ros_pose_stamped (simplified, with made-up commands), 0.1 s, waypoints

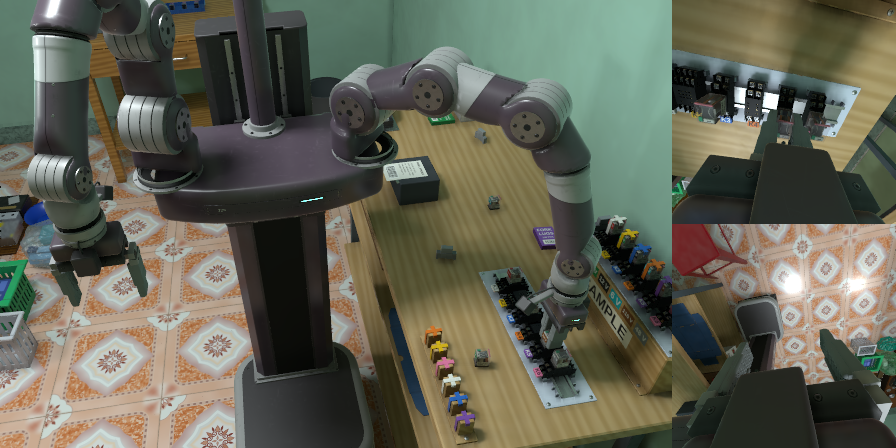R 306 -278 324, 0 0 -100, 0 -100 0, 94. L 342 510 64, 0 0 -100, 100 0 0, 20. Base. Camera 985 2 985, -75 10 -65, 16 99 -3
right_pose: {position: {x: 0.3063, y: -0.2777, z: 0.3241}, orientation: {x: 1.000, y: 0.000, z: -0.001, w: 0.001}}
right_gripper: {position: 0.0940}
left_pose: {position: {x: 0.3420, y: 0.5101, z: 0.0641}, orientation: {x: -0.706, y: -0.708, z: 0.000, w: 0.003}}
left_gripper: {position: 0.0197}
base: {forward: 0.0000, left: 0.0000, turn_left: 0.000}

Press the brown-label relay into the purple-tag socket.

right_pose: {position: {x: 0.3064, y: -0.2779, z: 0.3240}, orientation: {x: 1.000, y: 0.000, z: 0.000, w: 0.000}}
left_pose: {position: {x: 0.3415, y: 0.5103, z: 0.0636}, orientation: {x: -0.709, y: -0.705, z: 0.003, w: 0.003}}
left_gripper: {position: 0.0000}
base: {forward: 0.0006, left: 0.0000, turn_left: 0.000}
